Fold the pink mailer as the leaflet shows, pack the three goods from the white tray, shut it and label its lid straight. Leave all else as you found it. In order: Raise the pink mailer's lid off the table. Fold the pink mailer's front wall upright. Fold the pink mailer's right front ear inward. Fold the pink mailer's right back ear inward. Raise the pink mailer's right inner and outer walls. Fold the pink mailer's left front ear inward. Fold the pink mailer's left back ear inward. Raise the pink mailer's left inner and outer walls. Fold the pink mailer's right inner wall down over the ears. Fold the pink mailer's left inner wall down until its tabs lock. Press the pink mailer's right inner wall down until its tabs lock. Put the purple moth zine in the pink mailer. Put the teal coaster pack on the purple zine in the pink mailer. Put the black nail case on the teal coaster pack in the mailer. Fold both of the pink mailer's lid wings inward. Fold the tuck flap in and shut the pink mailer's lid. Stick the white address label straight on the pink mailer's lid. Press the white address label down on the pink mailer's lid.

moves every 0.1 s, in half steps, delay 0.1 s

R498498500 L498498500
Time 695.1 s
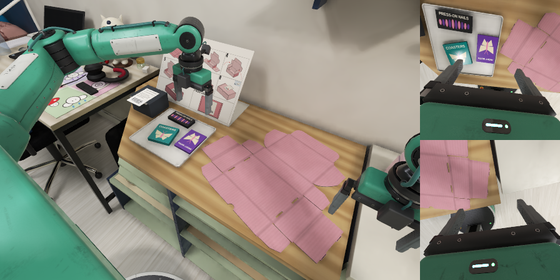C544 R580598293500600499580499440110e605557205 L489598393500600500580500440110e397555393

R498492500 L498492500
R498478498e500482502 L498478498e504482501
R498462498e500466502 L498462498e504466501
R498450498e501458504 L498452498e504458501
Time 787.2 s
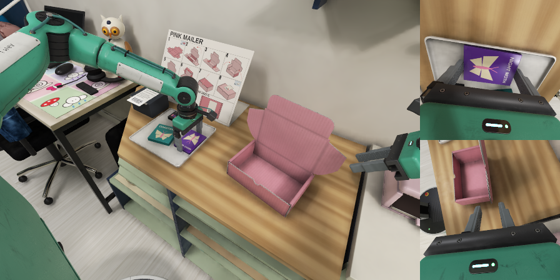C544 R593594333454577544569500573036e594563219 L484638392500600500442500418104e399545393

L498498498500500500490
L498498500500500500490
hold
hold
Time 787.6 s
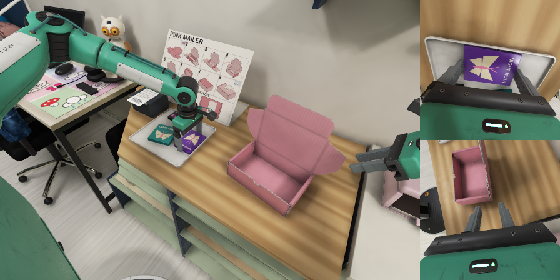C544 R593594333454577544569500573036e594563219 L484638392499600500442500418104e399545393

hold
hold
hold
L498498498
hold
L498496498
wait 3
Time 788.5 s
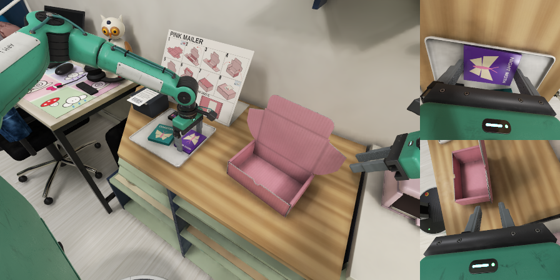C544 R593594333454577544569500573036e594563219 L484638392499600500442500418104e399545393

L507454491500492500500e509474497
L521414483500482500500e511456496
L548416463500462500500e541458494
L573446444500442500500
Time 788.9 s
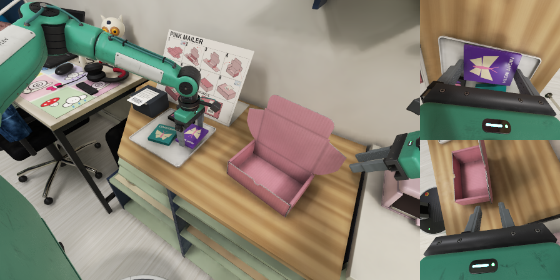C544 R593594333454577544569500573036e594564219 L488627390500600500451500413104e400540392

L589466437500434500500
L591470437500432500500
L589472433500432500500e601482477
L589476433500436500500e602482471
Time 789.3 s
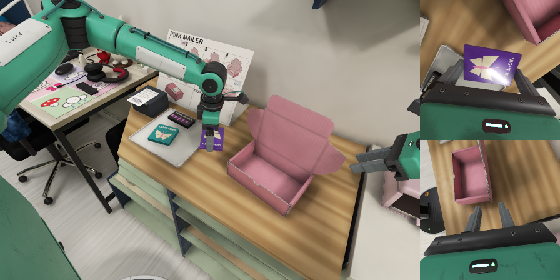C544 R593594333454577544569500573036e594563219 L507620377499600500498500400104e417535390

L591482433500440498500e600490467
L593490431500442498500e603500461
L593498431500446500500e600508457
L591502433500448500500e599510450
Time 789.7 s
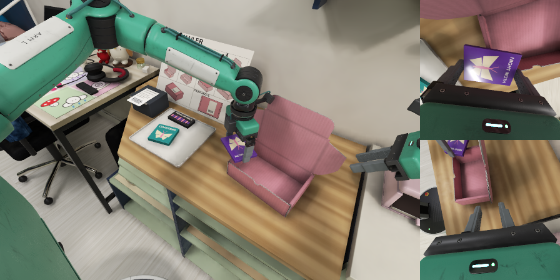C544 R593594333454577544569500573036e594563219 L525617364499600500537500407104e438532383

L591504433500450498500e595514446
L584502438500454498500e585514444
L552500462500472498500
L516498486500490498500
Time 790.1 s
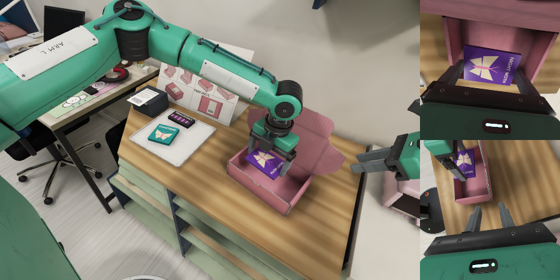C544 R593594333454577544569500573036e594563219 L546618349499600500570501429104e459534371

hold
hold
hold
hold
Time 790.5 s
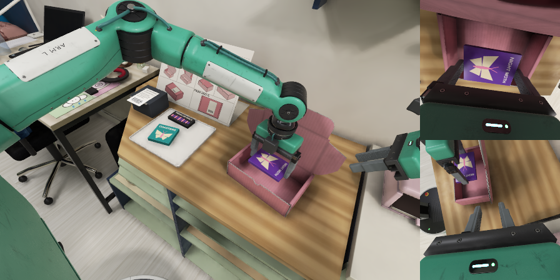C544 R593594333454577544569500573036e594563219 L547618349500600500572500430104e461534370

L505530507
L512562514500498498500
L509580509e519556493
L502578502e520550491
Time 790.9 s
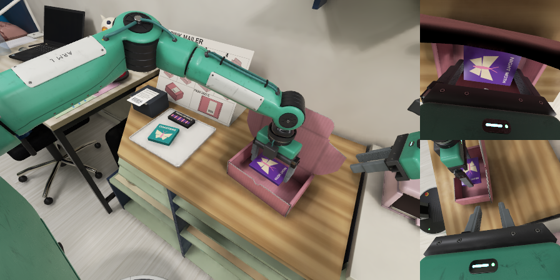C544 R593594333454577544569500573036e594563219 L549627350500600500572500431104e463539369

L496558499500500500500e511538494
L496536499e509530495
L498516500e507516495
hold
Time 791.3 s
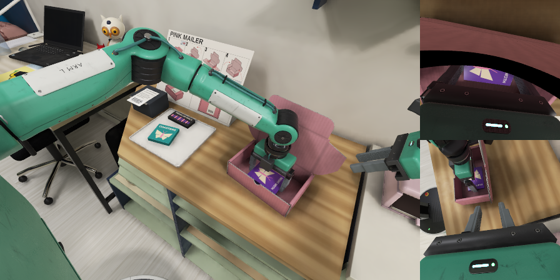C544 R593594333454577544569500573036e594563219 L549638350499600500572500431104e465547368

hold
hold
L498500500500500500510
hold
hold
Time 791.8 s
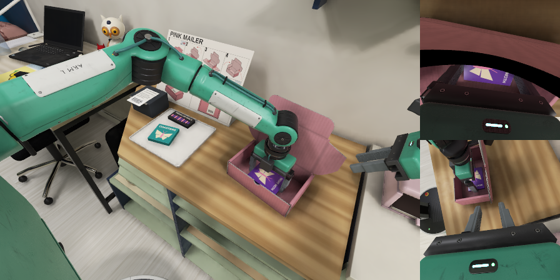C544 R593594333454577544569500573036e594563219 L549639350500600500572500431107e465547368

hold
L496488499
L496448499
L496406501500500498496
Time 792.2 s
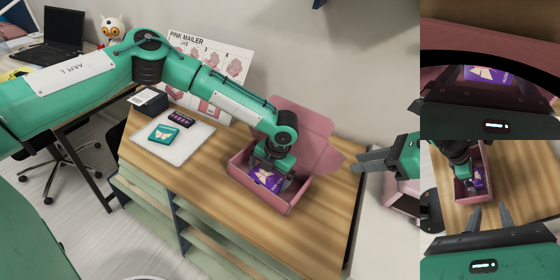C544 R593594333454577544569500573036e594563219 L549637350499600500572500431110e465547368

L482390509500498500500e474436512
L463402519500496500500e463436519
L434442532500492500500
L410478549500488500500
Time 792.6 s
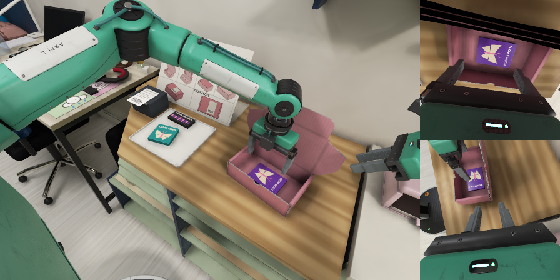C544 R593594333454577544569500573036e594563219 L544616353501600500574500432106e459534371

L398500555498486502500e412488549
L396504557498486502500e408490545
L396502555500486500500e407494540
L395504553500486500500e406494534
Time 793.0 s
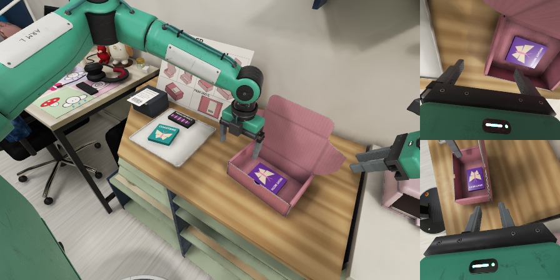C544 R593594333454577544569500573036e594563219 L523616365500600500580499440106e439529382

L395504555500486502500
L396502557500488502500
L398502555500488500500e404502518
L396504555500486500500e403500511
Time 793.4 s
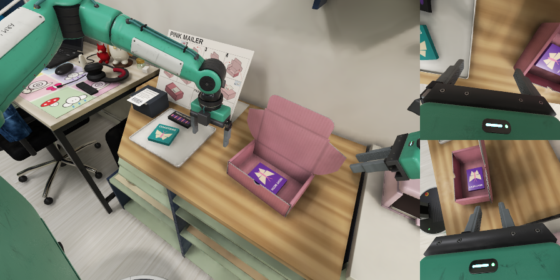C544 R593594333454577544569500573036e594563219 L501617376500600500586500448106e417528388

L397502553500486502500
L397504553500486502500
L398504555500486500500e401512497
L398504555500486500500e402522493
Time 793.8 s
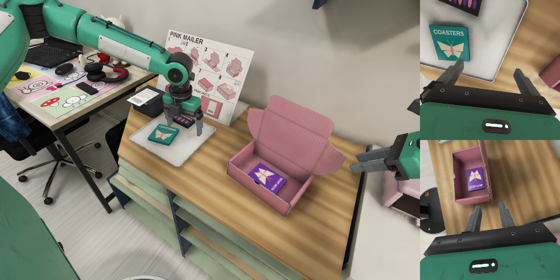C544 R593594333454577544569500573036e594563219 L481618387500600500590500456106e394529390

L399502553502488500500e396540490
L403502550502488502500e407534486
L439502531500492502500
hold
